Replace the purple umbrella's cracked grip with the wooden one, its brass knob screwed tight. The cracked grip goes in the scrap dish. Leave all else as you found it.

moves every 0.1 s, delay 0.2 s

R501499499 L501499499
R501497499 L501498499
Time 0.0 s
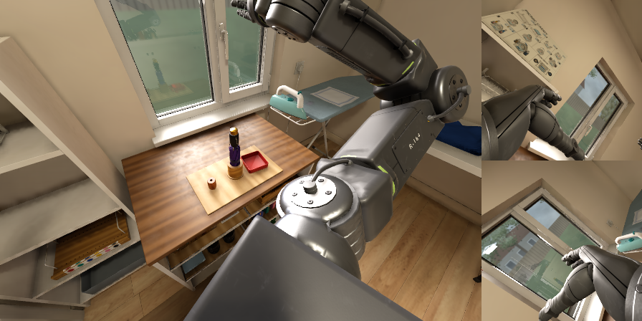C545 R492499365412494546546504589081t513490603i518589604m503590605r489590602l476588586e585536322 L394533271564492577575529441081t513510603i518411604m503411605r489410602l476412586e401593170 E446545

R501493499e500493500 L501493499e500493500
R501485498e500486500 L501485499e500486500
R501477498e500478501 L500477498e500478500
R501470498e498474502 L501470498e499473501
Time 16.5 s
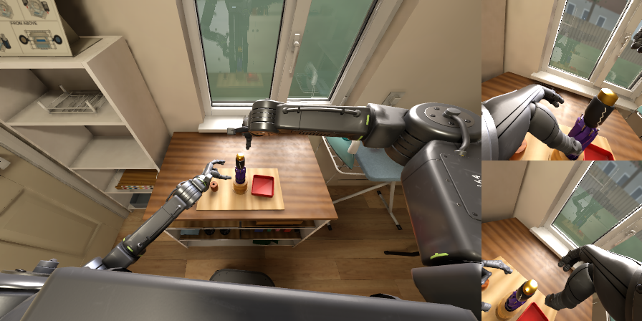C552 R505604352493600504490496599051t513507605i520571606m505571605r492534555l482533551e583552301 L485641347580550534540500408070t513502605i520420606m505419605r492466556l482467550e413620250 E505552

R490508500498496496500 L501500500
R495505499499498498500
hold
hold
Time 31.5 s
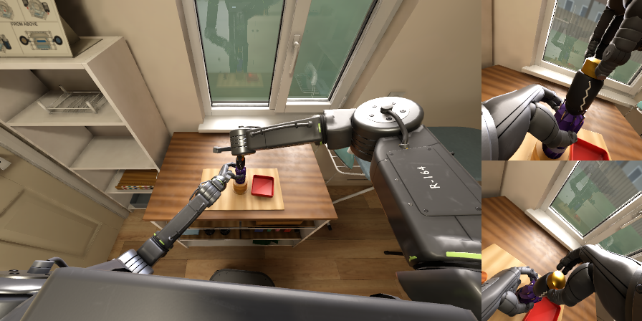C552 R501626353500600500508500600035t513515604i520563605m505563605r492534555l482533550e566553307 L499652353580550534540500408041t513489604i519436605m505436605r492464547l482465543e429626255 E505552

R500500499
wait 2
R500499499t500503500i500497500m500497500
Rt500505500i500495500m500495500
R500498499499499500500i500495500
R500498499499498500500t499504500i500495500m500495500
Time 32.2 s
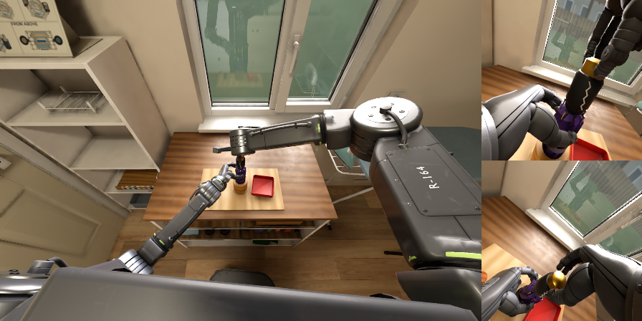C552 R500626353500600500508500600032t513517604i520561605m505562605r492534555l482533550e566553307 L499652353580550534540500408041t513489604i519436605m505436605r492464547l482465543e429626255 E505552

R501498499500496500500t499499500i500495500m500495500
R501499499500494500500i500495500m500495500
R501499499500491500500t500502500i500499500m500499500
R500499499500486500500t501510498i500498499m500499499r500500499l500500499
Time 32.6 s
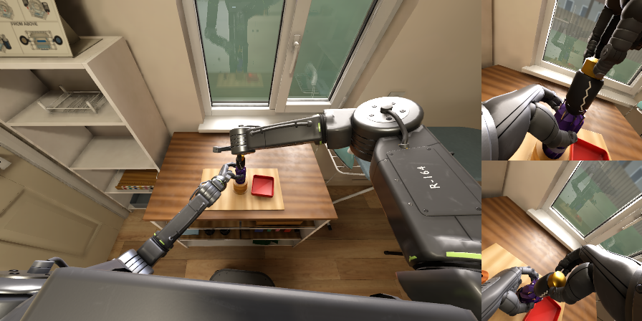C552 R500626353500600499506501600025t513519605i520556605m505557606r492534555l482533550e566553307 L499652353580550534540500408041t513489604i519436605m505436605r492464547l482465543e429626255 E505552

R500499498500468500500t501516497i499496499m500497498r500500497l500500498e518494496
R500499498500451500500t500518495i499493498m500494497
R501499498500443501500t500516496m500493497l501500498e523487494 Lt500472493i500515497
R502499498500444501500i499492497m500492497r500500498l501500498
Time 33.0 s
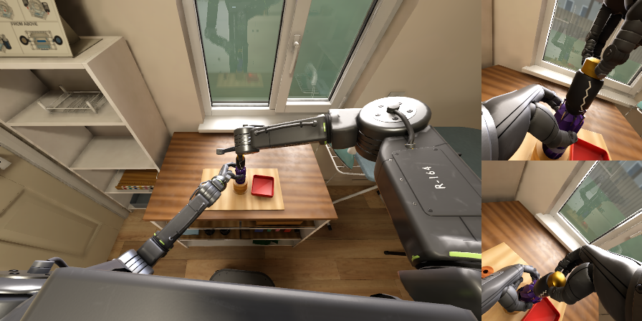C552 R500626353501600499489501599023t514520604i520556605m505556605r492534554l482533549e569552306 L499652353580550534540500408041t513489604i519436605m505436605r492464547l482465543e429626255 E505552

R501499499500447501500r500500498
R500498501500451501500i499492498r500500498l500500498
R499498502501453501500e510534497
R500498501500453502500m500493498r500500498l500500498
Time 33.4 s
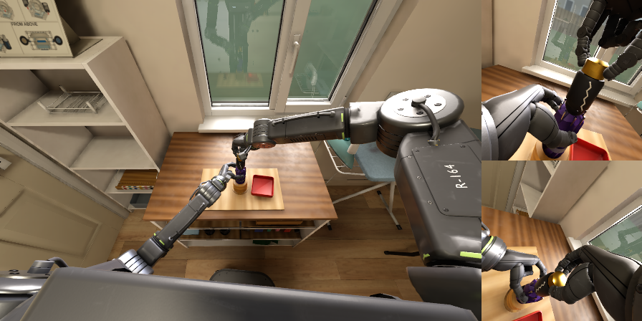C552 R500626352502600499432502573022t514521604i520555605m505556605r492534552l483533547e575548304 L499652353580550534540500408040t512489604i520436605m505436605r492464547l482465543e429626255 E505552

R501499499500445501500
R501499498499437502500
R500499498499431502500t499516496r499501498l500501499
R498499497499434502500e434517509
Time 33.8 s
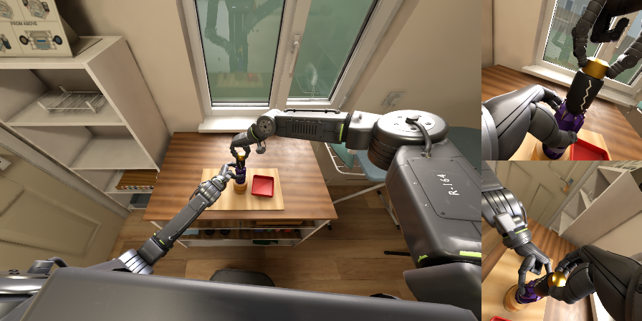C552 R501626353502600500402502517022t514521604i521555605m505556605r492533549l483533545e574563304 L499652353580550534540499408040t513489604i520436606m505436605r492464547l482465543e429626255 E505552

R498499496499453502500
hold
Rt498515496r500501499l500501499
hold
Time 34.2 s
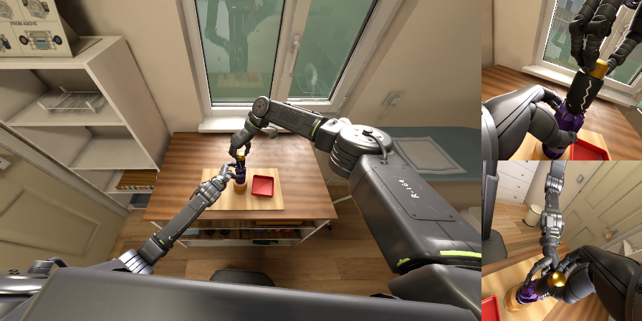C552 R501626353500600500411500455022t514521604i521555605m505556605r491534548l482534544e560567306 L499652353580550534540499408040t513489604i520436606m505436605r492464547l482465543e429626255 E505552

hold
Ri498493498r500501500
R500499499500505500500t499507499i499497499m500497499
R500499499500514500500t500499500i501500500m500501500r500499500
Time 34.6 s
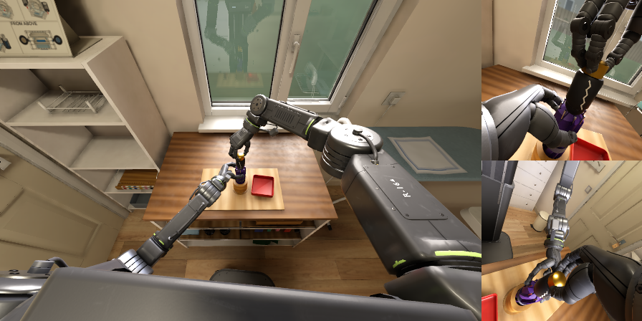C552 R500626353500600500414500449022t513521604i521555605m505556605r492535547l482535543e557567306 L499652353580550534540499408040t513489604i520436606m505436605r492464547l482465543e429626255 E505552

R501499499500533500500i501501500r500499500e538495496 Lt501472494i498516497
R502499499501552500500t500499500i500502500m500501500
R502499498501565500500t500498500i499502500m500502500
R501498498501568501500t500497500i499503500m500504500e536457496
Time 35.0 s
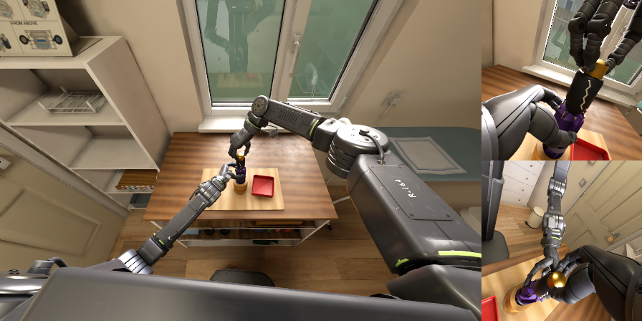C552 R501626353501600500408501462025t513519605i521556605m505557605r492535547l482535543e563567305 L499652353580550534540499408040t513489604i520436606m505436605r492464547l482465543e429626255 E505552

R499498497500561502500t500496500i499506500m500505500r500500503l500500501
R499498497500552502500t500498500i500505500m500504500r500499503l500499505
R499499496500544502500r500499506l500499503e486455502
R500499496499546501500l501498503e494487501
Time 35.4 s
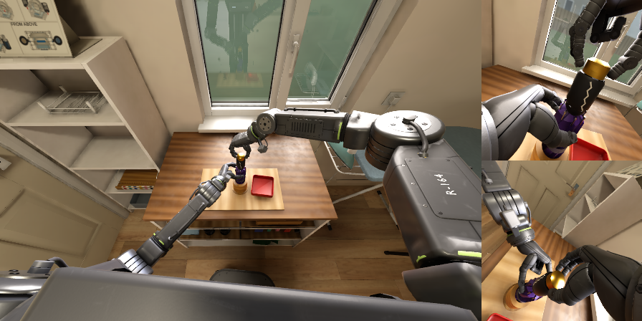C552 R500626353502600500406502535032t513516605i520560606m505561606r492534548l482535543e576555304 L499652353580550534539500408041t512490604i520436606m505436605r492464547l482465543e429626255 E505552

R500499498500555501500l501499503e497516502
R501498501501565501500r500500502
R501497503503571500500l500500502
R500497501502563500500r500500501e468516508
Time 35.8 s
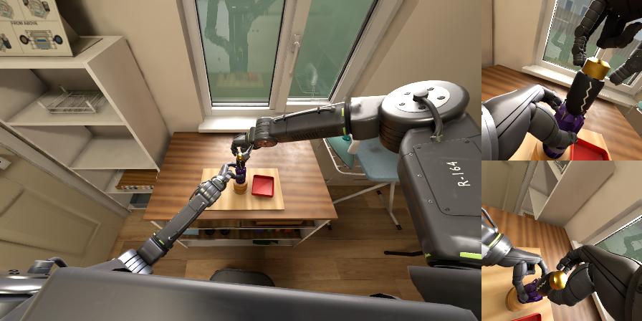C552 R501626352501600498438503578035t513515605i520563605m505563606r492533553l482533548e574546304 L499652353580550534540500408041t512490605i520437606m505436605r492464547l482465543e429626255 E505552

R499498500502541500500l500500501 Lt502471493m500513496
hold
Rr500500501
hold
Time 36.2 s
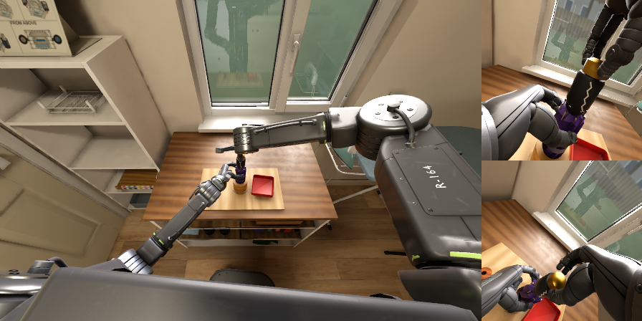C552 R501625353500600499504501600035t513515605i520563605m505563606r492533555l482533550e567552306 L499651353580550534540500408041t513490605i520437606m505436605r492464547l482465543e429626255 E505552

hold
hold
hold
Rt500506500i500494500m500494500
